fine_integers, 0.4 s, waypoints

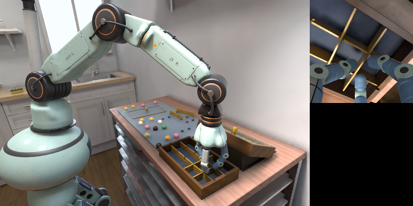R 371 -465 49, -2 1 -100, -1 -100 -1, 20, tips 0 -15 146, 18 9 148, -17 8 148. Base. Camera 28 -789 425, 44 84 -32, 87 -48 -8
37141,-46489,4945,-31290,220,281,2007,0,-1496,14633,1799,888,14823,-1716,833,14808,0,0,0

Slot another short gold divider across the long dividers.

38598,-40563,7335,-31133,-2846,307,1493,0,-1487,14633,1347,742,14710,-1415,772,14725,0,4,0
